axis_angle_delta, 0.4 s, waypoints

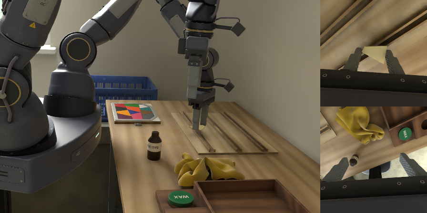R 445 -27 1046, 0 0 -100, 0 -100 0, 110. L 453 312 843, 0 0 -100, -35 -94 0, 51. Base. Camera 500 -893 1244, -15 95 -28, 98 17 7

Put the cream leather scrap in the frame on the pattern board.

right position: 0.0 0.0 0.0; rotation: 0.22 -0.98 0.02 0.1
left position: -10.0 9.5 1.1; rotation: 0.00 0.00 1.00 26.5; gripper: 4.9
base: 0.0 0.0 0.0
